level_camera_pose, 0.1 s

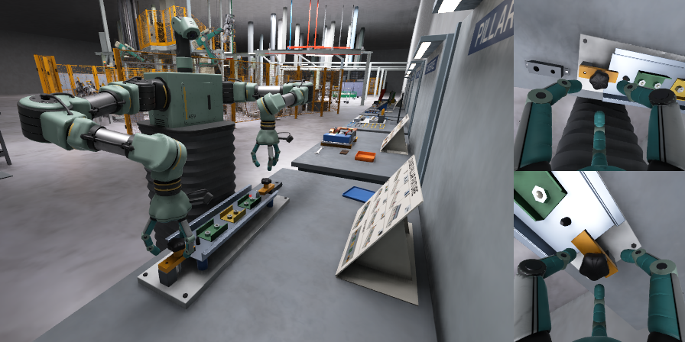R -203 382 525, 0 100 0, -12 0 -99, 73, tips 0 -47 147, 38 22 146, -38 22 146. L 44 312 974, 0 100 0, 21 0 -98, 60, tips 0 37 146, 33 -19 146, -34 -19 146. Base. Camera 492, 0 33 94, 100 -1 0
R449596381500600500488500401073t500500500i500500500m500500500 L511578494500600500521500402060t500500500i500500500m500500500 B500500500

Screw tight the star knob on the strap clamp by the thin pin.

R450595383500600501489501401073t500502500m499500500
